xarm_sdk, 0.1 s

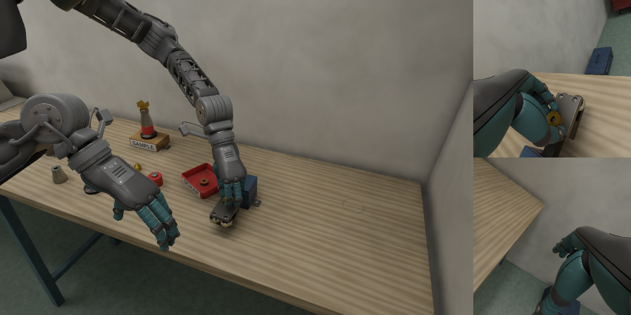R 459 -23 200, 0 0 -100, 100 0 0, 96, tips 15 -12 123, 21 106 124, 4 106 125, -13 107 122. L 501 220 78, 0 0 -100, -75 66 0, 27, tips 18 -26 124, 23 -67 125, 6 -70 125, -10 -43 56. Base. Camera 763 -308 597, -34 76 -56, 92 40 -1
right.set_servo_cartesian([458.7, -22.9, 199.9, -180.0, 0.0, 90.1])
right.set_gripper_position(850)
right.move_thumb(14.9, -12.0, 123.1)
right.move_index(21.1, 105.7, 124.2)
right.move_middle(3.9, 106.3, 125.3)
right.move_ring(-12.6, 106.7, 121.6)
left.set_servo_cartesian([500.8, 220.4, 78.4, -180.0, -0.3, -131.5])
left.set_gripper_position(241)
left.move_thumb(17.9, -26.1, 123.7)
left.move_index(23.1, -67.0, 124.6)
left.move_middle(5.7, -69.6, 125.2)
left.move_ring(-10.1, -43.0, 55.8)
base.move(0.0, 0.0, 0.0)

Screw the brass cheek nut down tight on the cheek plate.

right.set_servo_cartesian([458.7, -22.7, 200.0, -180.0, 0.0, 90.1])
left.set_servo_cartesian([501.3, 218.4, 78.7, -180.0, -0.3, -111.7])
left.set_gripper_position(245)
left.move_thumb(16.8, -25.6, 124.2)
left.move_index(23.1, -67.9, 125.1)
left.move_ring(-10.1, -42.0, 57.8)
base.move(-0.1, 0.0, 0.0)
